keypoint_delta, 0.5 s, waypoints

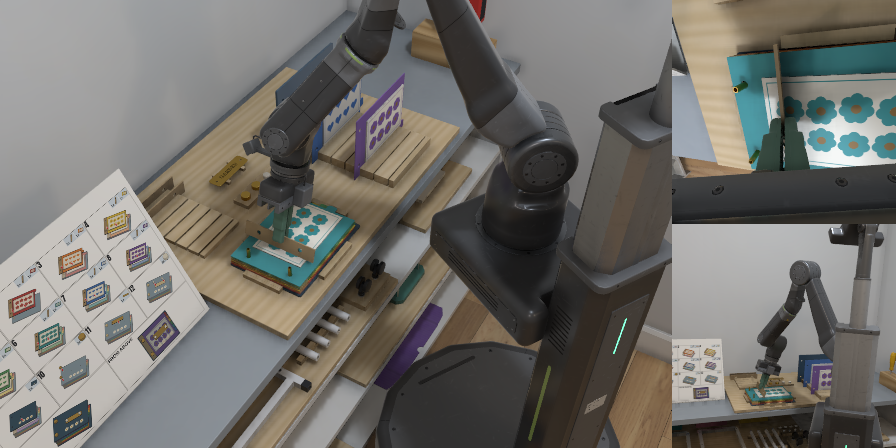R -107 1088 1102, -15 96 -25, 50 29 82, 2. Base. Camera 1961, 0 69 72, 100 1 0

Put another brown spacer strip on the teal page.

R499500501481488467521511533 B500500500
